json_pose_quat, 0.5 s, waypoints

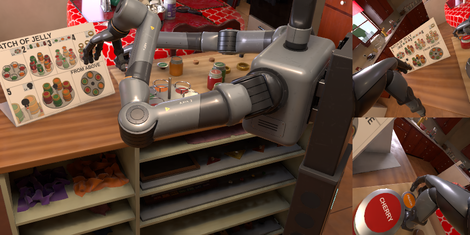R 814 -228 30, 0 -2 -100, 100 10 0, 37, tips 17 10 114, 27 83 115, 6 44 75, -13 40 66. L 578 184 287, 0 0 -100, -100 0 0, 96, tips 17 13 122, 29 -106 123, 6 -107 125, -18 -107 121. Base. Camera -217 1118 870, 42 -73 -54, -85 -52 4
{"right": {"position": [0.814, -0.228, 0.030], "rotation": [0.007, 0.671, 0.742, -0.006], "gripper": 0.037, "thumb": [0.017, 0.010, 0.114], "index": [0.027, 0.083, 0.115], "middle": [0.006, 0.044, 0.075], "ring": [-0.013, 0.040, 0.066]}, "left": {"position": [0.578, 0.184, 0.287], "rotation": [0.000, 0.707, -0.707, 0.000], "gripper": 0.096, "thumb": [0.017, 0.013, 0.122], "index": [0.029, -0.106, 0.123], "middle": [0.006, -0.107, 0.125], "ring": [-0.018, -0.107, 0.121]}, "base": [0.000, 0.000, 0.000]}

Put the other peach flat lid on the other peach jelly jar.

{"right": {"position": [0.814, -0.229, 0.027], "rotation": [0.007, 0.669, 0.743, -0.006], "thumb": [0.017, 0.010, 0.113]}}
